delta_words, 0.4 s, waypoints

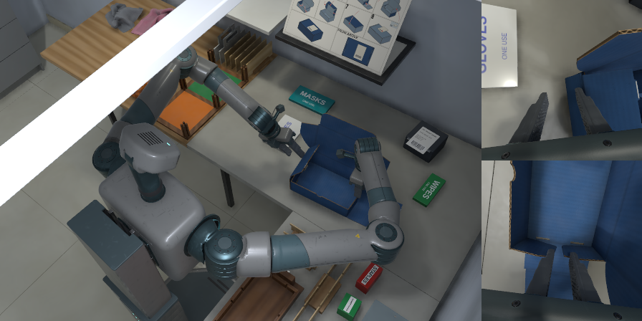R 305 1517 938, 2 100 2, 53 -3 85, 27. L 83 1514 1118, 48 88 4, 78 -41 -48, 49. Base. Camera 1598, -7 81 58, 100 8 0

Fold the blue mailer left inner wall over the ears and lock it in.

R left 3 down 13 near 1 tipaway 1 close 1 L right 33 up 8 near 6 tipaway 2 ccw 2 tipright 2 open 1 B500500501
